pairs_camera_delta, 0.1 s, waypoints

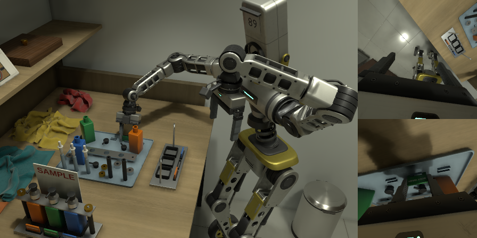R -251 90 1565, -11 97 20, 98 15 -15, 49. L 131 18 949, -4 83 55, -40 -52 76, 110. Base. Camera 977, 4 -83 -55

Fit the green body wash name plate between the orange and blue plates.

R: position x=+1 y=-26 z=-17 grip=-7 | L: position x=+0 y=+0 z=-1 | base forward=+0 left=+0 turn_left=+0.0
